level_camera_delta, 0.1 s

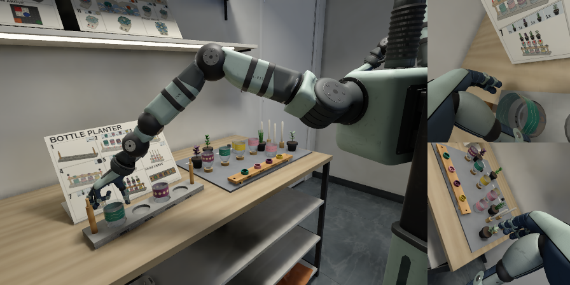R 612 85 988, 0 100 1, -91 0 41, 81, tips 13 -10 103, 18 89 104, 3 90 105, -11 90 102. L -318 332 571, -1 100 1, 99 1 13, 76, tips 12 5 104, 20 -83 106, 5 -83 105, -8 -34 55. Base. Camera 1218, -2 28 96, 100 5 0

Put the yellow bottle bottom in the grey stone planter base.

R501500500500500500500 L506453507500507500501t500500500i500500500m500499500r500500500 B500500500
